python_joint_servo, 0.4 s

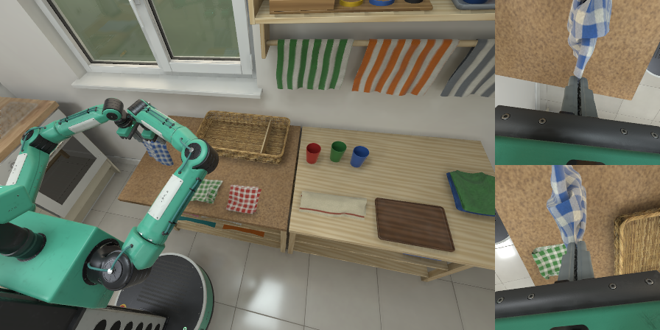R joints 110 24 -97 89 103 -88 -25, 626 -64 269, 11 1 -99, 99 -1 11, 2. L joints 99 23 -82 90 92 -99 -24, 623 60 267, 10 0 -99, -99 1 -10, 2. Torso joints 541. Base. Camera 31 -718 1038, 55 23 -80, 24 -97 -11
right.servo_j([1.917, 0.414, -1.700, 1.561, 1.792, -1.531, -0.436])
right.gripper.move(0.002)
left.servo_j([1.725, 0.403, -1.432, 1.564, 1.612, -1.726, -0.414])
left.gripper.move(0.002)
torso.move(0.541)
base.move(0.000, 0.000, 0.000)

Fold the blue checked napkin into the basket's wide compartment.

right.gripper.move(0.003)
left.gripper.move(0.003)
